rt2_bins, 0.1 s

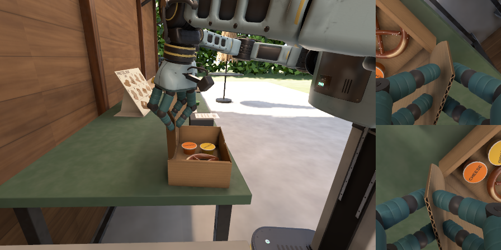R 576 -148 985, 13 15 -98, -72 70 1, 0, tips 19 -12 127, 19 2 123, -19 11 127, -19 -4 124. L 574 166 986, 14 -14 -98, 68 73 -1, 5, tips 19 15 129, 19 -6 126, -19 -13 129, -19 8 126. Base. Camera 512 556 1122, 6 -93 -35, -100 -7 1

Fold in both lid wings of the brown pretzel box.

0 125 130 127 128 126 113 243 128 123 130 128 134 131 128 135 131 128 121 131 125 127 128 126 125 142 202 128 128 128 128 128 128 128 127 128 128 128 128 128 128 128
